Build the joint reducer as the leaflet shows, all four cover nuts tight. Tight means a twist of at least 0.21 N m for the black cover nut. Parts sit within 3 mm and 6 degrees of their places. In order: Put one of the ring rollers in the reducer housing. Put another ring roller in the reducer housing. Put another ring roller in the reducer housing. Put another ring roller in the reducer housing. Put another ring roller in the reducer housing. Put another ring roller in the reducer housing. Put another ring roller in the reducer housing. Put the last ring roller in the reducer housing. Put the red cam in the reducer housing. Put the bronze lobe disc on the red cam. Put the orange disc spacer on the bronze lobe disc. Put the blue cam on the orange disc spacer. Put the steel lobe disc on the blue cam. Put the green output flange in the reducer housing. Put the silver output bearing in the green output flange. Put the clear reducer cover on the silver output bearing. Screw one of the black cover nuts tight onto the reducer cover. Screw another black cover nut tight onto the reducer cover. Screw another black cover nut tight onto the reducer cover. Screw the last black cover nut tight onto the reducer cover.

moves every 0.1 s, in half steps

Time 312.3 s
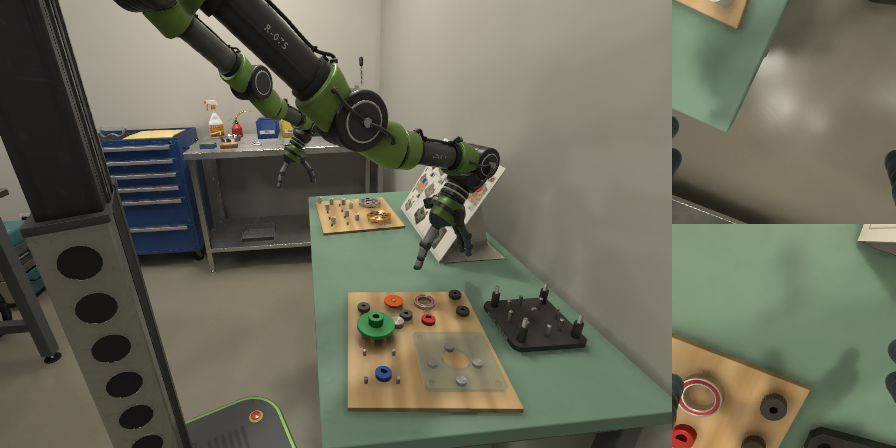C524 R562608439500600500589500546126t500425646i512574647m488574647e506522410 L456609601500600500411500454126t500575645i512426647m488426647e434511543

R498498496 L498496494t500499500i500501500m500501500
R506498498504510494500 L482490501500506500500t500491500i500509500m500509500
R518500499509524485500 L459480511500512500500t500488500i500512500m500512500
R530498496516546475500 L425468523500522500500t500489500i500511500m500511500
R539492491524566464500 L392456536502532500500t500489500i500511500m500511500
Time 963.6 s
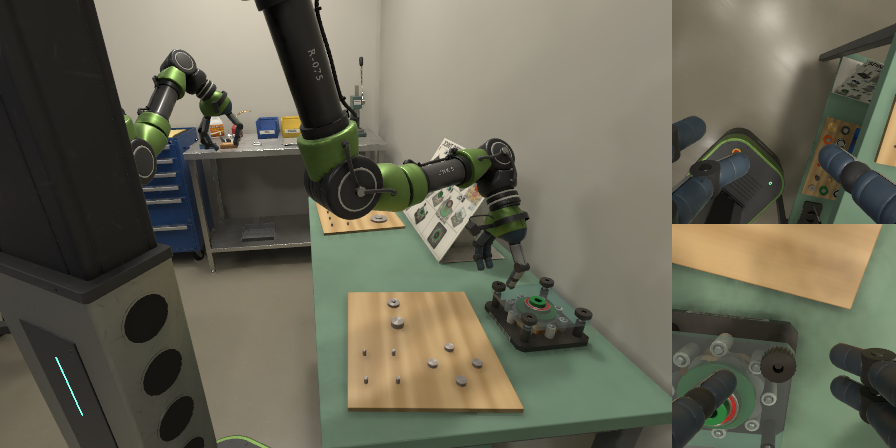C524 R583603414503600502469499595059t500461645i512537647m488537647e502544388 L413553527505598517595490528057t500531645i512443647m488471647e383545440

R399416517509500483500
R387418518511500481500
R385420520511500481500
R403434517509500485500
R427450511507500489500
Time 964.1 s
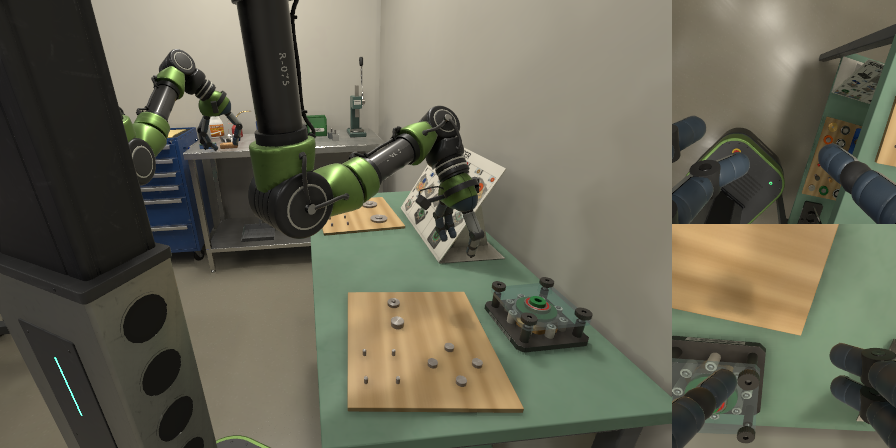C524 R562587418517598509468497595059t500461645i512537647m488537647e482547377 L412553527505598517595490528057t500531645i512443647m488471647e383545440

R456472507
hold
hold
R498498498
hold
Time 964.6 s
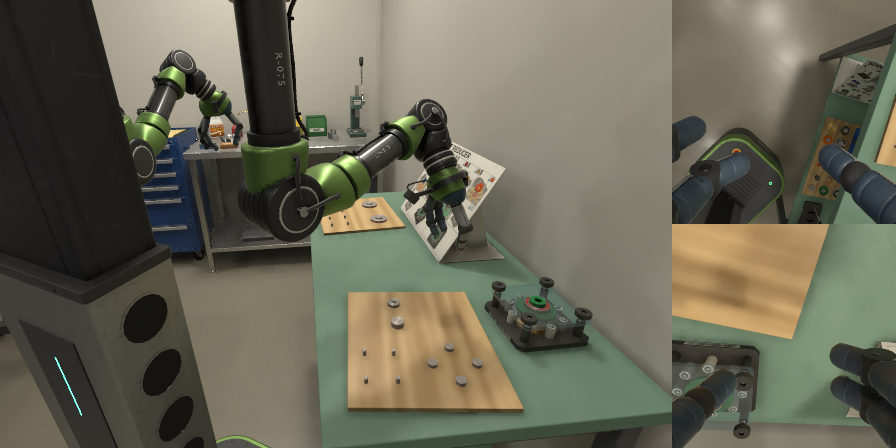C524 R558584419518598510468496595059t500461645i512537647m488537647e479547374 L413553527505598517595490528057t500531645i512443647m488471647e383545440

hold
hold
hold
hold
hold
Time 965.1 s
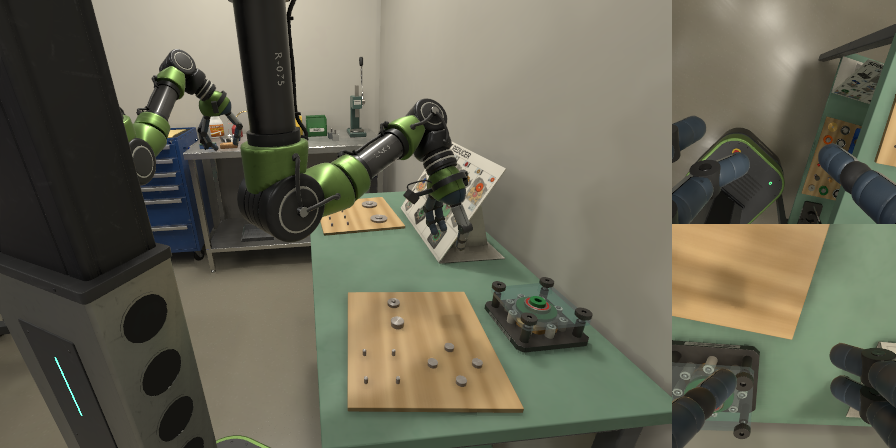C524 R558584419518598510468496595059t500461645i512537647m488537647e479547374 L413553527505598517595490528057t500531645i512443647m488471647e383545440

hold
hold
hold
hold
hold
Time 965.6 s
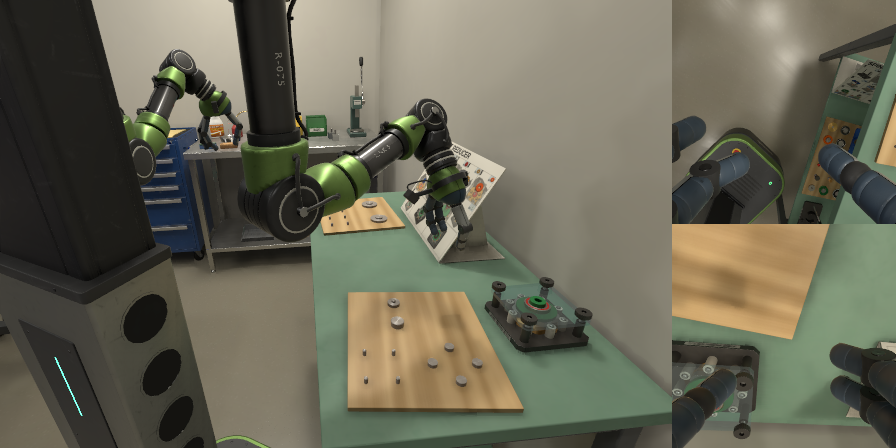C524 R558584419518598510468496595059t500461645i512537647m488537647e479547374 L413553527505598517595490528057t500531645i512443647m488471647e383545440

done
